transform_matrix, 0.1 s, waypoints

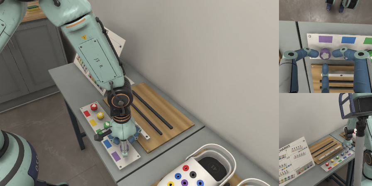R 377 -88 30, 0 0 -100, 33 94 0, 40, tips 0 -28 132, 24 14 133, -24 13 132. Base. Camera 240 -521 640, 33 71 -63, 90 -43 -2
matrix: -0.944 0.329 -0.004 0.377 0.329 0.944 0.001 -0.088 0.004 0.000 -1.000 0.030; gripper: 0.040; thumb: 0.000 -0.028 0.132; index: 0.024 0.014 0.133; middle: -0.024 0.013 0.132
base: 0.000 0.000 0.000

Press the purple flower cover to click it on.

matrix: -0.944 0.329 -0.006 0.382 0.329 0.944 0.002 -0.088 0.006 0.000 -1.000 0.040; thumb: 0.000 -0.029 0.132; index: 0.025 0.014 0.133; middle: -0.024 0.014 0.132
